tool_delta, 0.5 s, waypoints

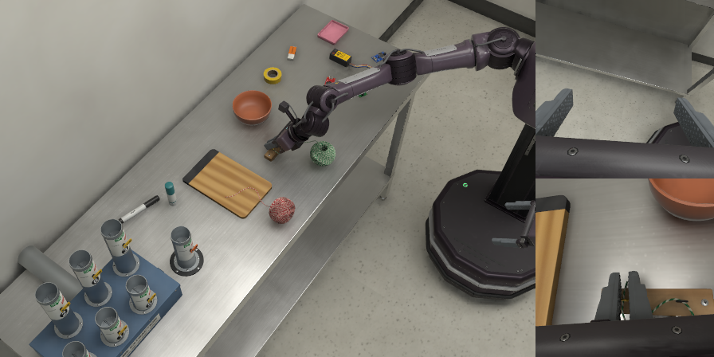R -7 1590 1235, -62 75 23, 50 15 85, 8. L 637 1530 909, -66 64 41, 46 -9 88, 110. Camera 2485, -1 82 57, 100 1 0

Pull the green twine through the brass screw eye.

R504502503501501500497 L500500500500500500500
